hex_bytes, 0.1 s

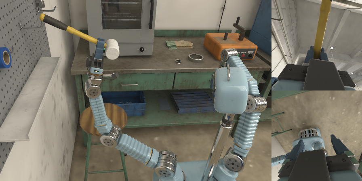R 571 731 1178, 0 100 0, 99 0 12, 94. L -129 329 834, 20 -98 2, 11 0 -99, 23. Camera 1571, 2 55 83, 100 -4 0

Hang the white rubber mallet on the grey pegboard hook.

8008008008008008000008088037E0800800800FFB
